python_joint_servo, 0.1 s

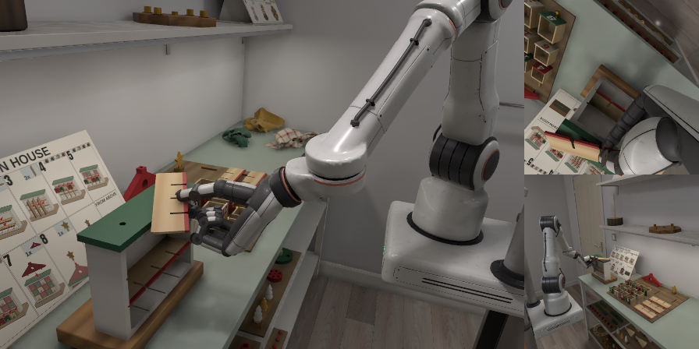R joints -59 15 120 -93 51 -74, 550 367 1091, 100 0 0, 0 1 -100, 0, tips 22 52 176, 24 73 178, 9 62 103, -14 57 91, -30 55 82. Torso joints 568. Base. Camera 232 948 1427, 27 -88 -38, -94 -32 7
arm.servo_j([-1.026, 0.265, 2.086, -1.614, 0.889, -1.286])
arm.gripper.move(0.000)
arm.move_thumb(0.022, 0.052, 0.176)
arm.move_index(0.024, 0.073, 0.178)
arm.move_middle(0.009, 0.062, 0.103)
arm.move_ring(-0.014, 0.057, 0.091)
arm.move_little(-0.030, 0.055, 0.082)
torso.move(0.568)
base.move(0.000, 0.000, 0.000)

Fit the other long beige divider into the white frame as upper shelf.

arm.move_thumb(0.023, 0.069, 0.171)
arm.move_index(0.027, 0.056, 0.172)
arm.move_middle(0.009, 0.062, 0.098)
arm.move_ring(-0.014, 0.057, 0.087)
arm.move_little(-0.029, 0.056, 0.078)
